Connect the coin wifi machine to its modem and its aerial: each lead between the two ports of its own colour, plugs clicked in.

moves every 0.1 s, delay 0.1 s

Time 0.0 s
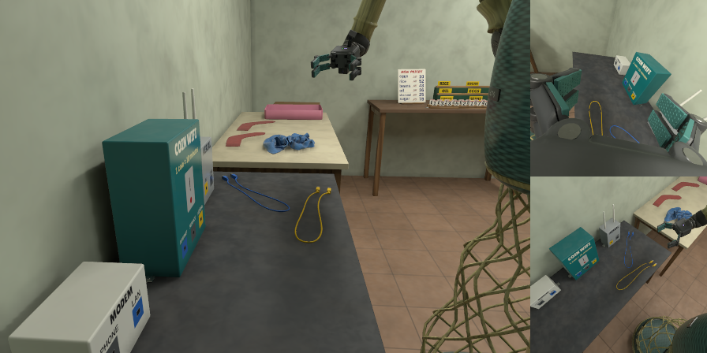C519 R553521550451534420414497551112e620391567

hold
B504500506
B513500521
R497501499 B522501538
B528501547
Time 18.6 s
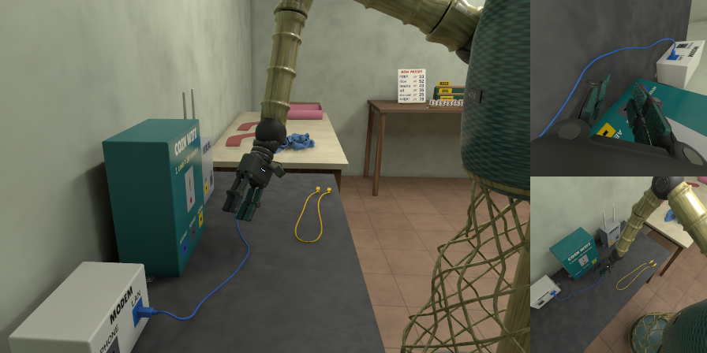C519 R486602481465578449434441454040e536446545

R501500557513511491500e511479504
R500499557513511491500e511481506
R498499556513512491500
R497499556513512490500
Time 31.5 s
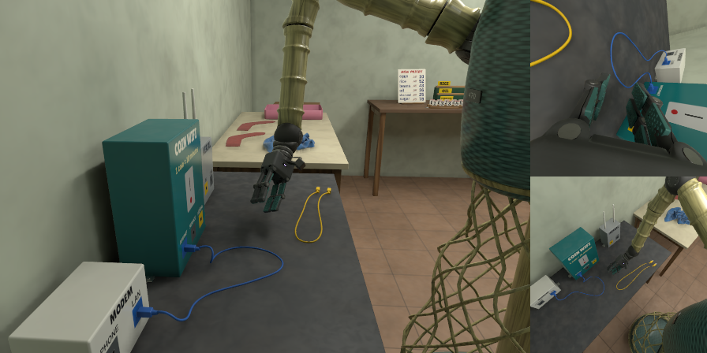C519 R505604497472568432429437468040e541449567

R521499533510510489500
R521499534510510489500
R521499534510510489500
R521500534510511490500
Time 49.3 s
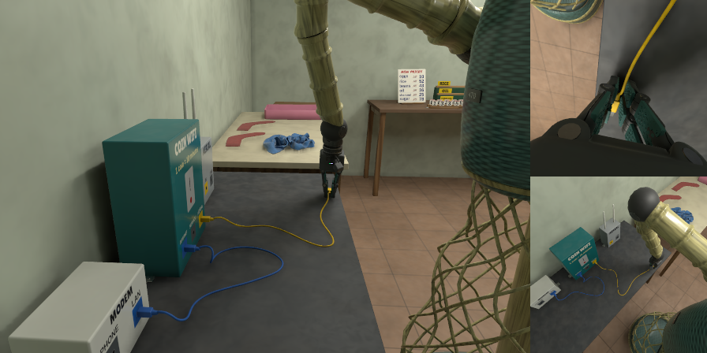C519 R559622563503599516401500515012e531455511

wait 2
R498489500500499501500
R495478499499498502500e511473510
R489474498495495505500e513466522
R483474498491491509500e514467528
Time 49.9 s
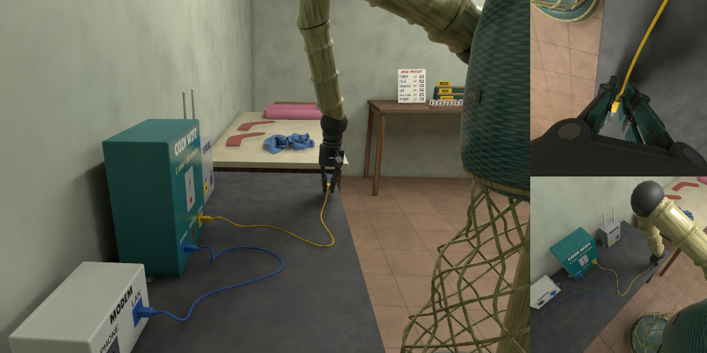C519 R556614562498599513401496511012e535446515

R477477498490490511500e514470534
R473482497490490511500
R470485496489489512500
R468488496489489512500
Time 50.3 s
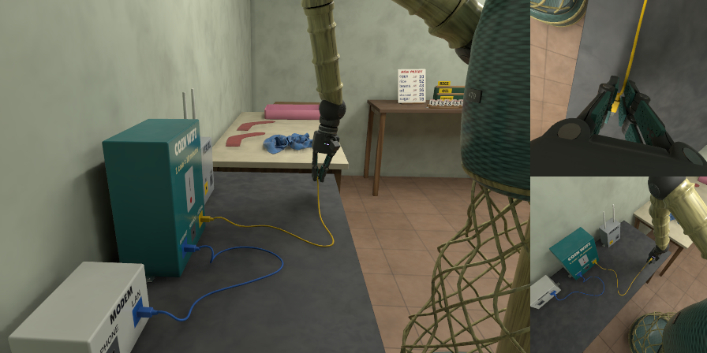C519 R545606561481598495402481496012e540435531

R468491496489489512500
R468493496490489512500e510496544
R468495496490490512500e509501543
R468496495489490512500e507506541
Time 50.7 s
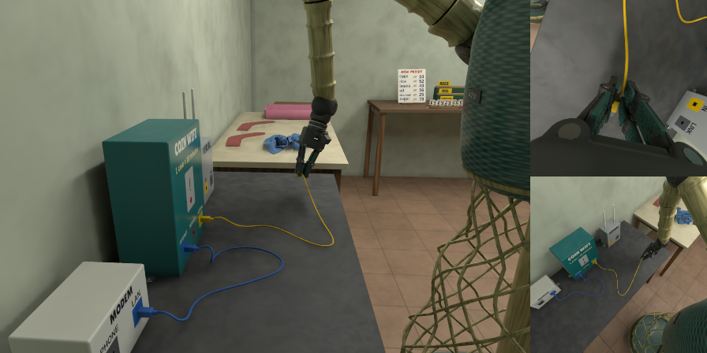C519 R531603559466591476409462485012e545432549

R469498495489490512500e504510539
R469500496490489512500e503514537
R470501496490489512500
R471502495490490512500
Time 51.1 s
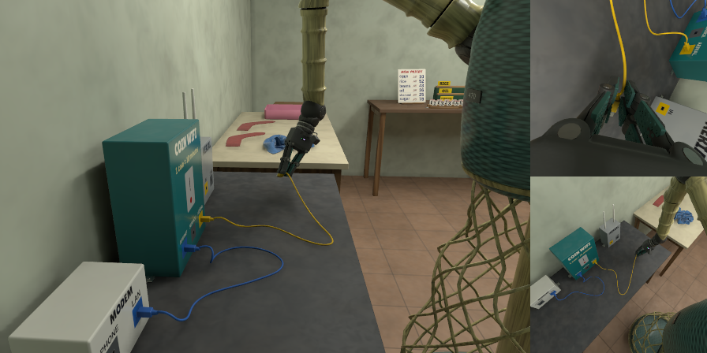C519 R517602557457579456420444478012e546438565

R473502496490490512500
R473503496490490512500
R474504496490490513500e497529525
R475504497491490513500e496531521
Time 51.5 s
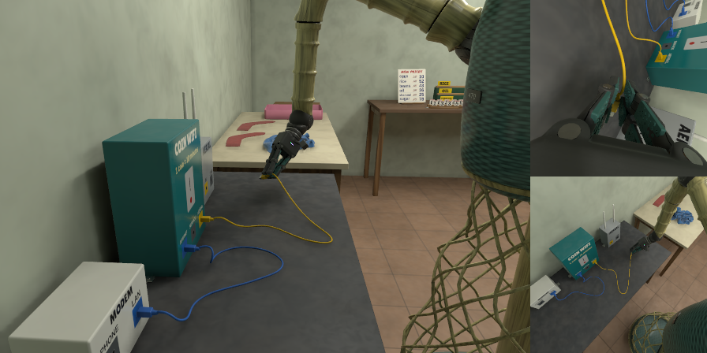C519 R505604555452562438435427477012e546449577

R476505497491490513500e497533522
R478506497491490513500e496535519
R479506497490489513500
R478506497491489512500
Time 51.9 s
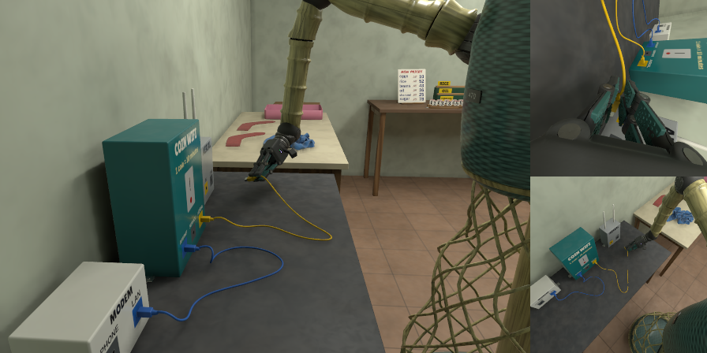C519 R494606553454543422455413479012e544464585

R479507498491490512500
R481507498491490513500
R482507498491490514500e495542506
R481507498491490513500e494543502
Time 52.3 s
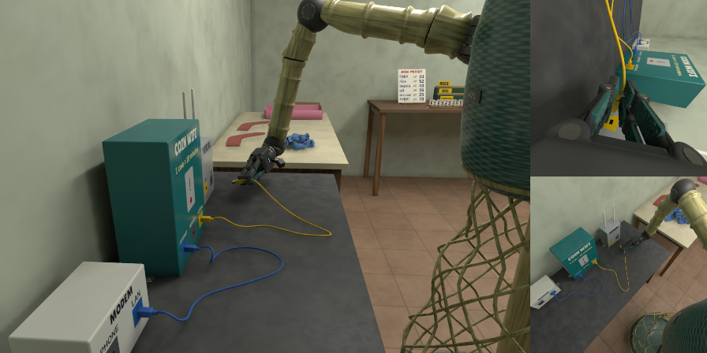C519 R485609553462523411476404486012e541481589

R481508498492491513500e495542500
R482508499492491513500
R481507499492491511500
R481508500494493509500
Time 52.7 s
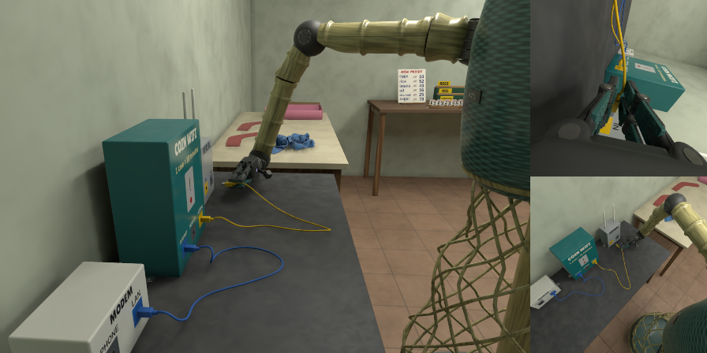C519 R476612552473505404495400496012e539501588

R482508500496496506500
R484506499
R491503499500501500500
R498501499
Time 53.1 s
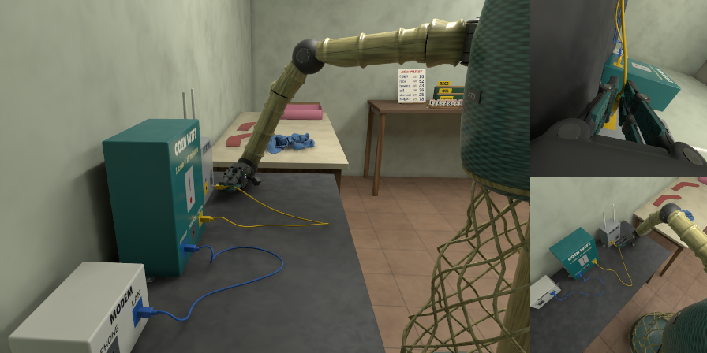C519 R470616552477500403500400500012e539511586

hold
hold
hold
R497500499501499500500
R494500499501498500500
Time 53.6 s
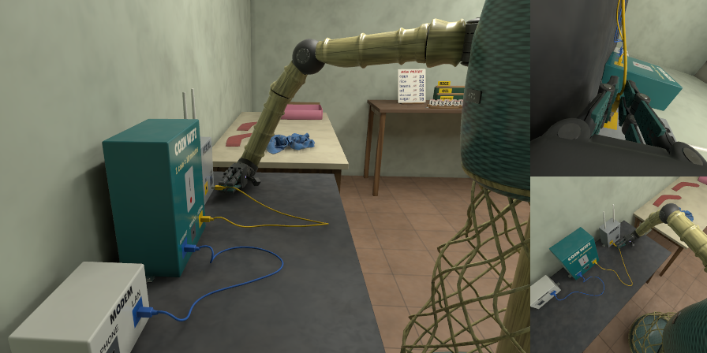C519 R470616552477501403500400499012e539511586

R492500499501498500500
R492501499501499500500
R493500500
R493500501
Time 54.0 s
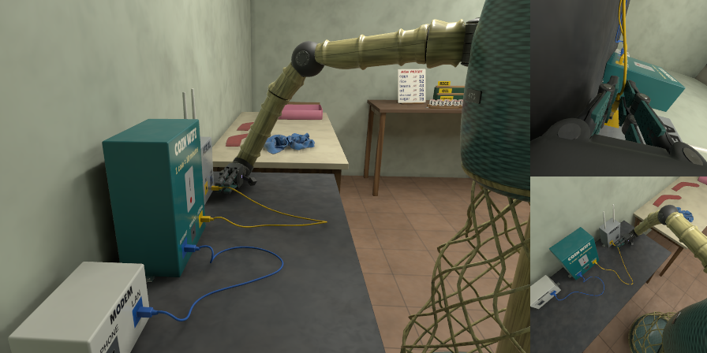C519 R466616552479502402500400498012e538513584

R493499500
R494499500
hold
hold
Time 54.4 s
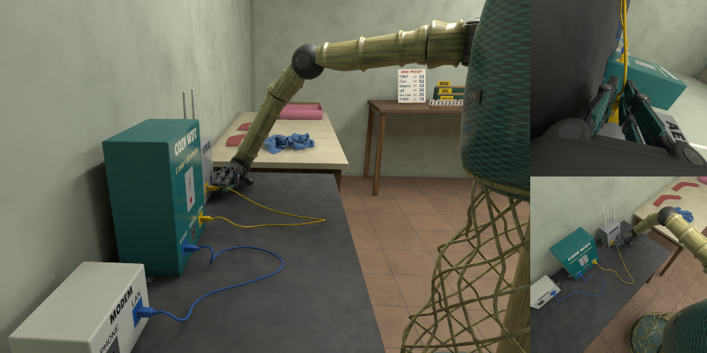C519 R464616553480502402500400498012e538515584

hold
R496500499
R494500500
R493499500
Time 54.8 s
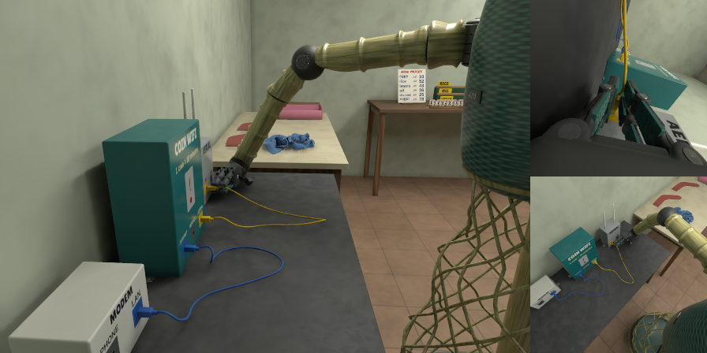C519 R463616553480502402500400498012e538516583

R491499500
R490499500e498503496
R491499500e497503495
Re498501497
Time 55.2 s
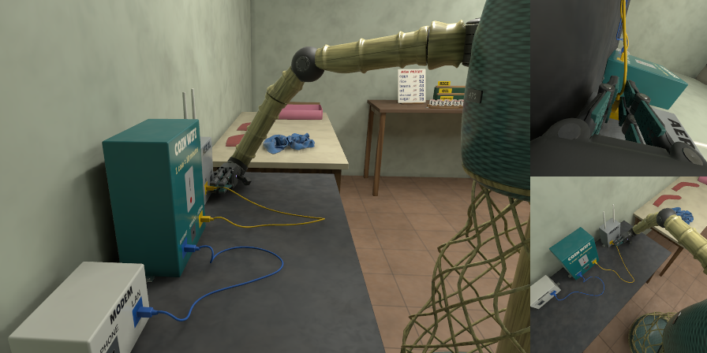C519 R462616553480502402500400498012e537517582

hold
hold
R495500499
R498500499
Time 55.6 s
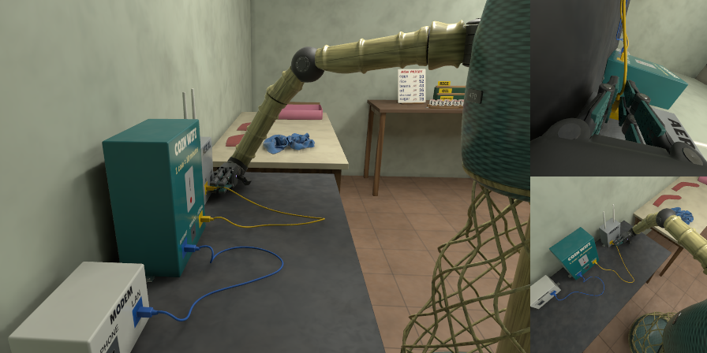C519 R462616553480502402500400498012e537517582

R500500499
R501499499
hold
hold
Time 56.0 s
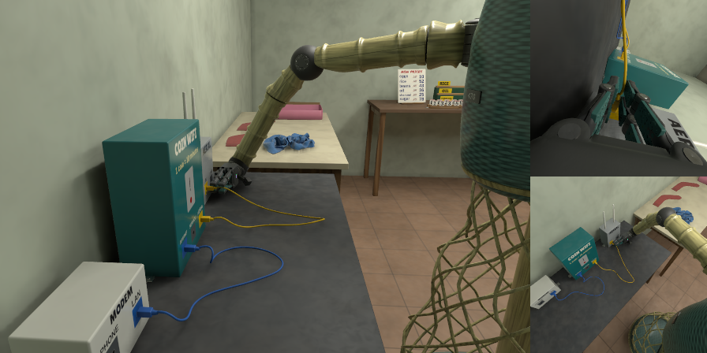C519 R462616553479502402500400498012e537515582

R501500499500500500511
hold
hold
R500499499
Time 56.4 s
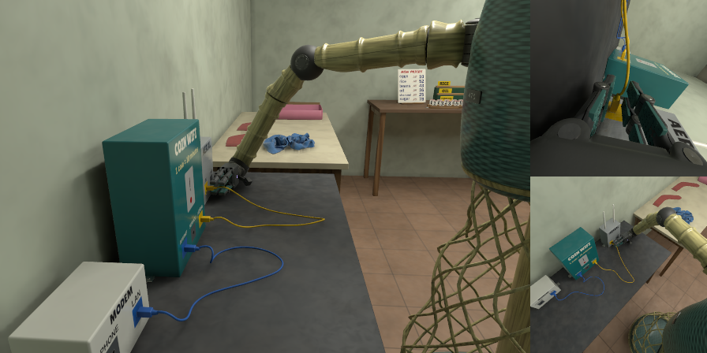C519 R462616553479502402500400498023e537515583

hold
hold
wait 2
R507496505
R514492511500500500540
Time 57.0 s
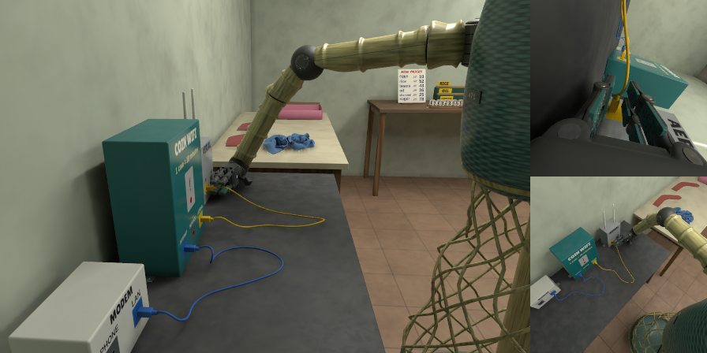C519 R463616553479502402500400498023e538514583

R523485512500500500540
R530479510500499500540
R533474507500499500521
R535472506e510458515
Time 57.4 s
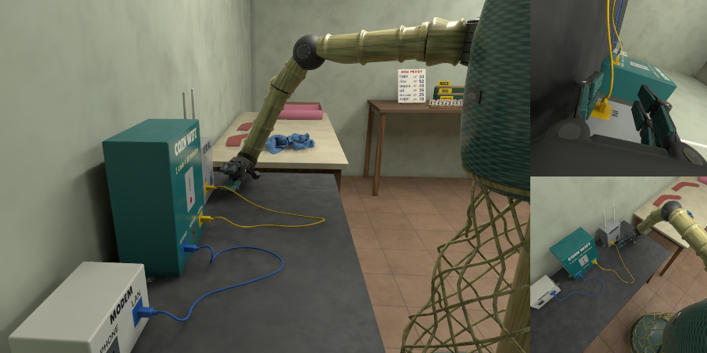C519 R474609558479502402500400498067e541500591

R535471504e509459511
R532472504e511462511
R526477503e510470509
R520483501e507480506
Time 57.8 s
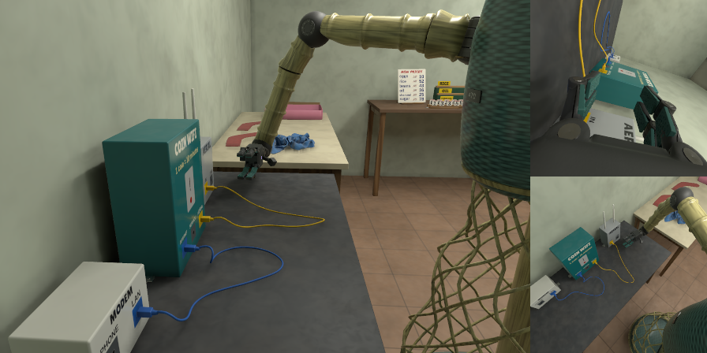C519 R488597560478502402500400498067e545484596

R510490500
hold
R500500500
hold
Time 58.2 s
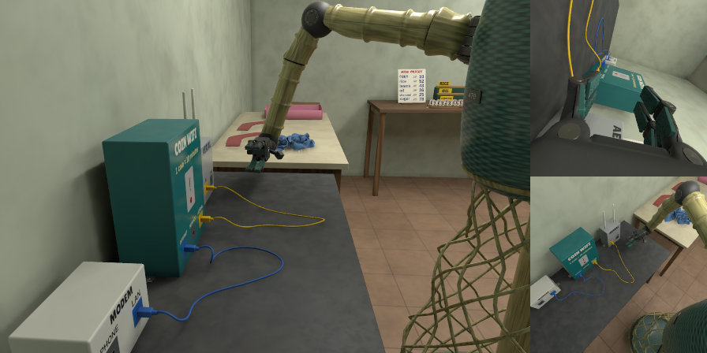C519 R492593560479502402500400498067e546481597

hold
hold
hold
hold
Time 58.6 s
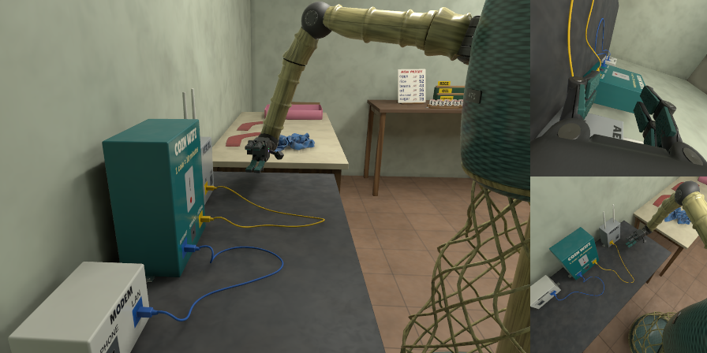C519 R492593560479502402500400498067e546481597

hold
hold
hold
hold
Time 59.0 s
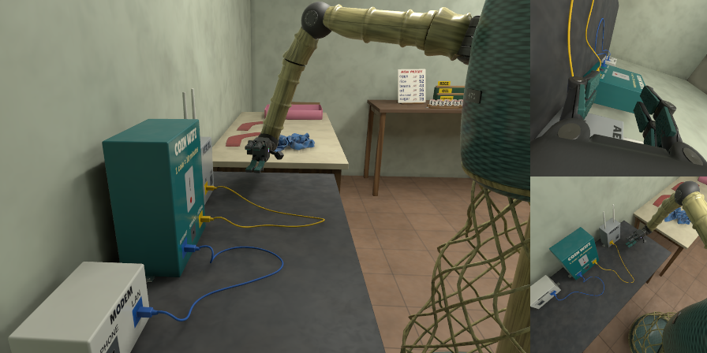C519 R492593560479502402500400498067e546481597

done
